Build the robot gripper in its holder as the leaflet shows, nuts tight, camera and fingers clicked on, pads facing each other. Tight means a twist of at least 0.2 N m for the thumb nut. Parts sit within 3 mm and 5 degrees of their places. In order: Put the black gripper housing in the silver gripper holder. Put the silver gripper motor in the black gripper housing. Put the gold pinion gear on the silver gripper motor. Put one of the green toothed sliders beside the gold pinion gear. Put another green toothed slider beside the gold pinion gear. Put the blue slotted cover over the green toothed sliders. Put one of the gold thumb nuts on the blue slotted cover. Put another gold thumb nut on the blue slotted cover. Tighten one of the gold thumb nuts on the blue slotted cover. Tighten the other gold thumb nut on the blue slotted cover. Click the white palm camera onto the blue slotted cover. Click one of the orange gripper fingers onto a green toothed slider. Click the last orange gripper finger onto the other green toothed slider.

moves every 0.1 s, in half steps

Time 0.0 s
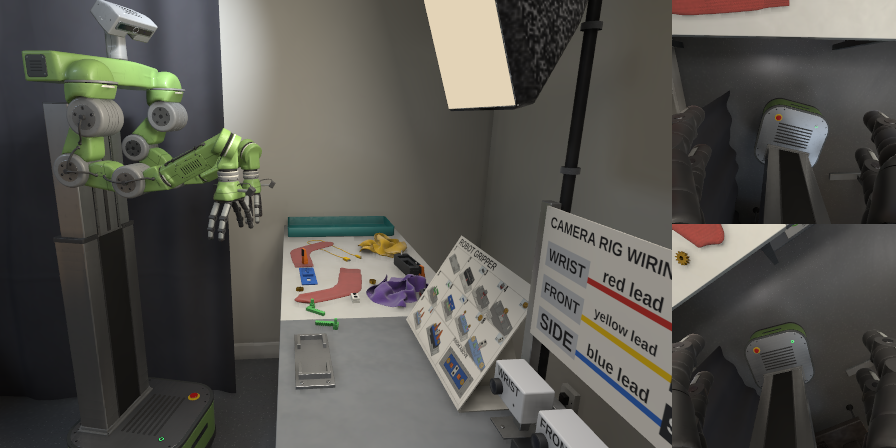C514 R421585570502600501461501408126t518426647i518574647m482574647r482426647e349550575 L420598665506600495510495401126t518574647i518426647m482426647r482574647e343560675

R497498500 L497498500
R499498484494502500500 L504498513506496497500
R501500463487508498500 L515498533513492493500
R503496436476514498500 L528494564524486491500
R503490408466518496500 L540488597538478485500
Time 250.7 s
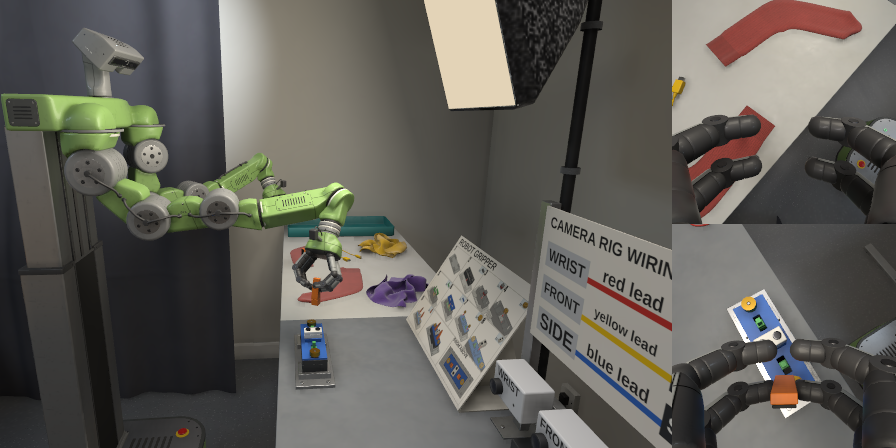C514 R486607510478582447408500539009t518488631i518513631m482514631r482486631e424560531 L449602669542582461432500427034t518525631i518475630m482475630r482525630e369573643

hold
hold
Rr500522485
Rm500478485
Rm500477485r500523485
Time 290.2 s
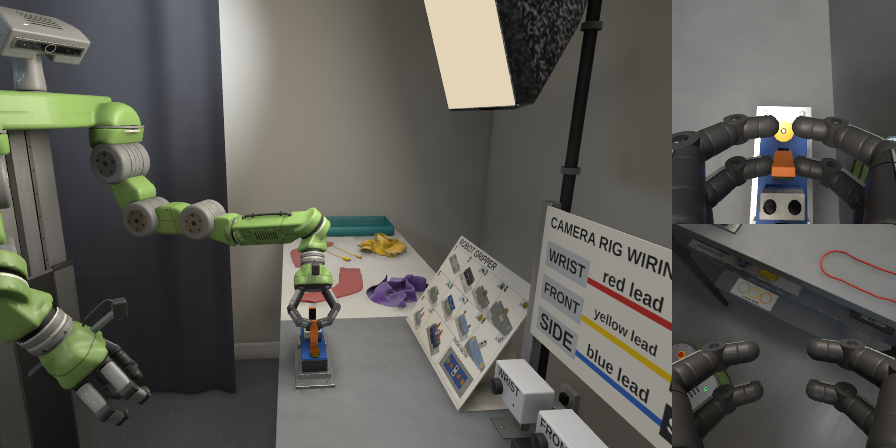C514 R427602393547582533558500418034t518475630i518525631m482525631r482475630e349569430 L489620483507583444401500489009t518513630i518488630m482485631r482515632e410570539

Lm500505499r500495498
L497500503m500505499
Lm500506498r500494498
L497502506
Lr500493497
L497500506m500507497
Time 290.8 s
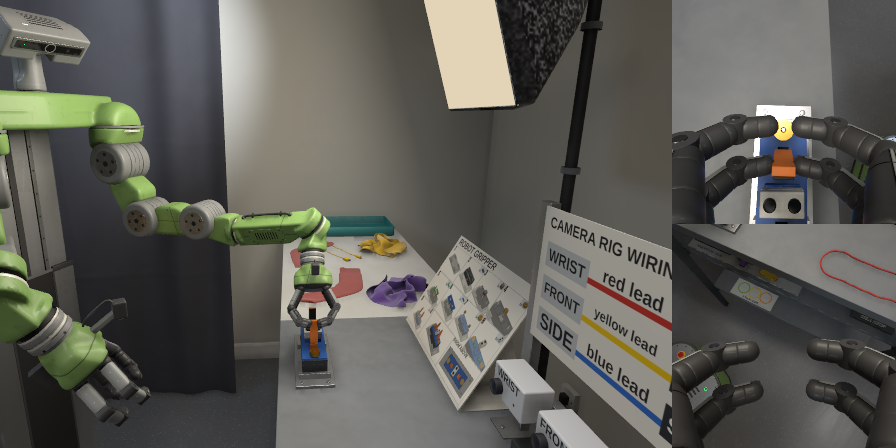C514 R427602393547582533558500418034t518475630i518525631m482525631r482475630e349569430 L489620484506583444401500489009t518513630i518488630m482485632r482515632e410570539

Lt500503500i500496500m500504497r500496497
Lt500509500i500491500m500497497r500503497
Lt500512501i500488500m500492497r500508497
Lm500490498r500509498
Lm500492500r500508500
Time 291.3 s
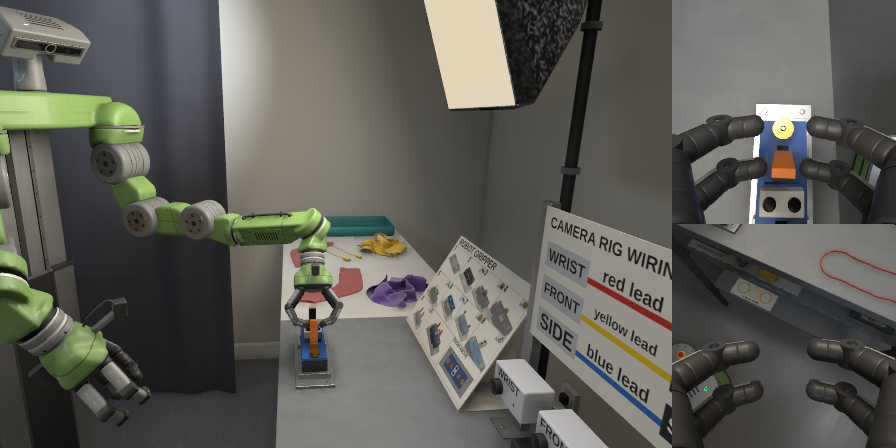C514 R427602393547582533558500418034t518475630i518525631m482525631r482475630e349569430 L489621484506583444401500489032t518524631i518477630m482478629r482522629e410570539

Lm500495501r500504501
Lt500500499
Lm500500501r500501501
Lm500500501
L499494501e501486499
L499472501e501478499
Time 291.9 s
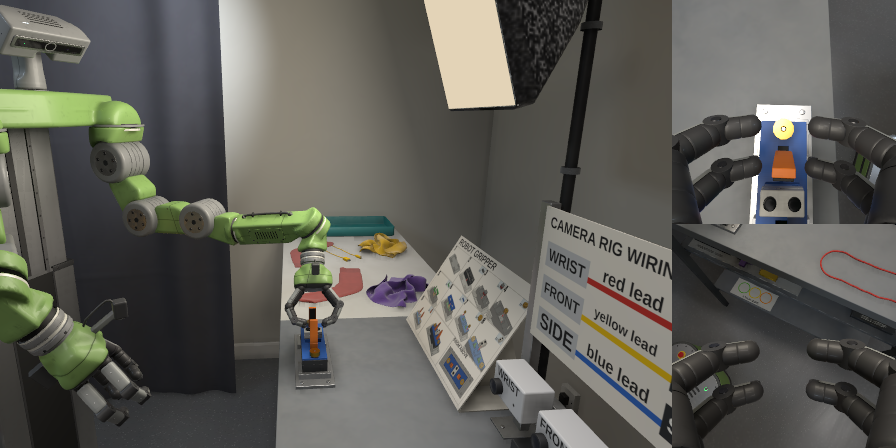C514 R427602393547582533558500418034t518475630i518525631m482525631r482475630e349569430 L489620484506583444401500489034t518525630i518475630m482475630r482525630e410569539

L497446506
L492432524500498500500
L488430545500494500500
L481454573499490501500
L478480596499490501500
